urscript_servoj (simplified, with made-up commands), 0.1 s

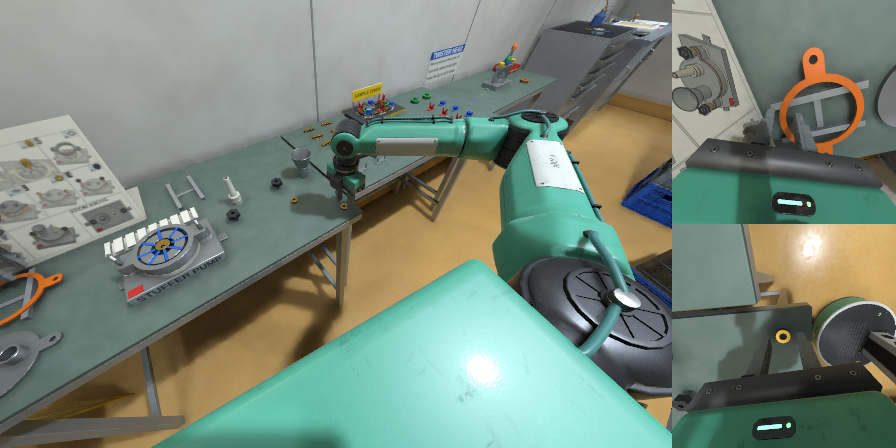R joints 87 57 -94 108 86 -84 -52, 553 -299 31, 0 0 -100, -97 -24 0, 38. L joints 84 50 -85 57 -93 88 -101, 713 517 43, -1 0 -100, -95 31 1, 28. Torso joints 576. Base. Camera 123 -36 522, 56 -31 -77, -48 -88 0
right: servoj([1.5155, 0.9968, -1.6437, 1.8935, 1.4961, -1.4633, -0.9062])
right: rq_move(167)
left: servoj([1.4667, 0.8709, -1.4911, 0.9961, -1.6256, 1.5398, -1.7572])
left: rq_move(190)
set_torso([0.576])
set_base([0.000, 0.000, 0.0000])

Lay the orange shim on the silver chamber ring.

left: servoj([1.4588, 0.8702, -1.4917, 0.9948, -1.6262, 1.5316, -1.7577])
set_base([0.000, 0.000, 0.0001])
